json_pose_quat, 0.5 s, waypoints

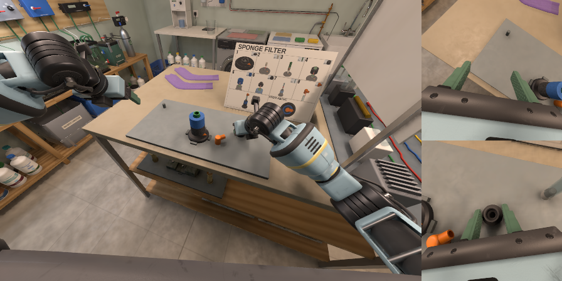R 640 -103 32, 60 15 -79, 25 -97 0, 39. L 594 312 192, 63 8 -77, 11 -99 -2, 80. Camera 198 4 448, 68 3 -74, 5 -100 0
{"right": {"position": [0.640, -0.103, 0.032], "rotation": [0.040, -0.938, -0.118, -0.325], "gripper": 0.039}, "left": {"position": [0.594, 0.312, 0.192], "rotation": [0.025, -0.940, -0.048, -0.337], "gripper": 0.080}}

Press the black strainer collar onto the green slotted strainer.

{"right": {"position": [0.640, -0.101, 0.048], "gripper": 0.030}}
